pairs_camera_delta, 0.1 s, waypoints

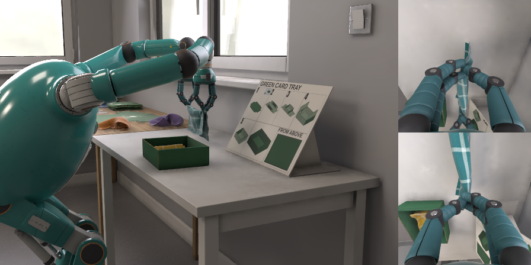R 21 -101 1800, 0 99 17, 93 -6 36, 0, tips 0 -5 146, 12 1 145, -12 6 148. L -48 -131 1967, 1 98 18, 93 -7 36, 0, tips 0 4 145, 12 -6 147, -12 -1 145. Base. Camera 365, -1 -99 -17

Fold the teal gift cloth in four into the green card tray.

R: position x=-14 y=+0 z=-5 rotation rx=+0.0 ry=+0.1 rz=-0.4 thumb thumb_x=+0 thumb_y=+9 thumb_z=-5 index index_x=+0 index_y=-4 index_z=-2 middle middle_x=+0 middle_y=-9 middle_z=-4 | L: position x=-13 y=+1 z=-5 rotation rx=-0.2 ry=+0.1 rz=-0.3 thumb thumb_x=+0 thumb_y=-8 thumb_z=-4 index index_x=+0 index_y=+8 index_z=-3 middle middle_x=+0 middle_y=+4 middle_z=-2 | base forward=+0 left=+0 turn_left=+0.0
